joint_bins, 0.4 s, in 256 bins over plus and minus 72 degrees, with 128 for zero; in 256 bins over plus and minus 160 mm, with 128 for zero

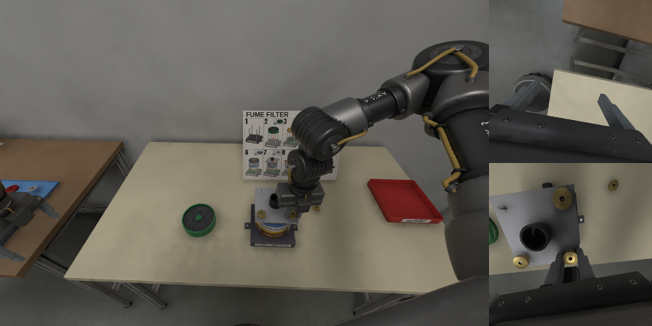R joints 106 34 -115 133 -69 -1 -164, 394 -229 1016, 0 0 -100, -17 -99 0, 24. L joints 109 57 -123 96 -72 8 21, 501 470 1012, 0 0 -100, 96 -28 0, 110. Torso joints 819. Base. Camera 130 -19 1519, 70 -17 -69, -24 -97 0

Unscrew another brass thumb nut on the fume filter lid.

128 128 127 129 129 126 172 91 128 128 128 128 128 128 128 255 129 128 128 128
